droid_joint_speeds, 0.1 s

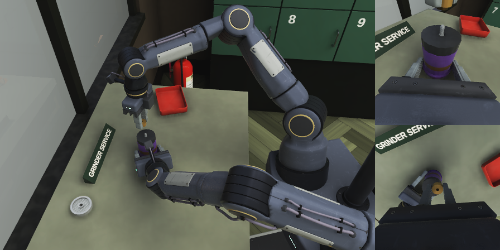R joints 40 39 48 74 -48 82 -136, 529 -365 128, 0 0 -100, -56 -83 0, 26. L joints -30 81 5 61 78 31 57, 523 -333 15, 8 -91 -42, -100 -9 0, 68. Torso joints 502. Base. Camera 540 377 845, -15 -69 -71, -97 22 -1

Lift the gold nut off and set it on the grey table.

[-0.05, 0.05, -0.35, -0.16, 0.08, -0.14, 1.55, 1.00, 0.00, -0.01, 0.00, 0.00, 0.00, 0.00, 0.00, 0.47, -0.002, 0.000, 0.000, 0.00]
